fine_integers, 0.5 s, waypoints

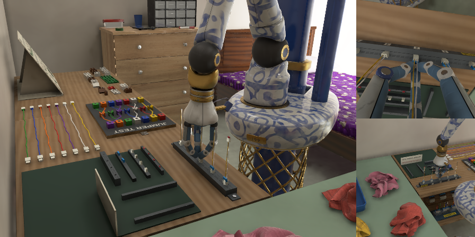R 404 -61 46, 0 -3 -100, 82 58 -2, 2, tips 0 -10 147, 7 6 147, -6 4 146. Camera 1073 298 430, -79 -50 -36, -54 84 1
40374,-6086,4619,14371,27758,-431,168,0,-964,14695,733,611,14689,-639,362,14609

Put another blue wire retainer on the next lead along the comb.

40370,-6095,4837,14372,27761,-434,27,0,-649,14542,437,261,14486,-433,297,14499
